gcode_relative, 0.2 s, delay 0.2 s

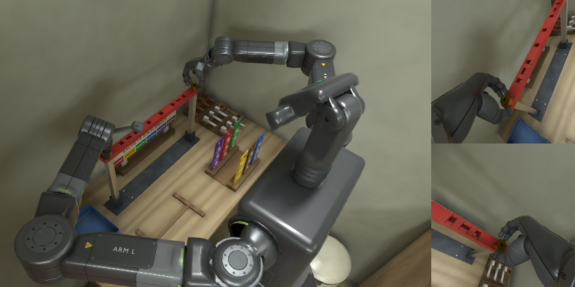R 543 -352 314, -1 -1 -100, 100 -4 -1, 31, tips 15 24 124, 23 71 126, 6 69 125, -10 41 63, -22 40 56. L 539 81 314, 0 1 -100, -84 54 0, 31, tips 15 -24 124, 24 -69 125, 6 -70 125, -10 -41 61, -22 -40 55. Base. Camera -45 472 1127, 32 -59 -74, -80 -59 11

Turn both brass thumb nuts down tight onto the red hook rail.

T1 G91 G1 X0.6 Y-0.3 Z0.0 A0.3 B0.1 C16.9 S31.0
T1 M100 (ring) 0.0 0.3 1.1
T2 G91 G1 X0.2 Y0.0 Z-0.9 A0.0 B0.0 C16.8 S30.8
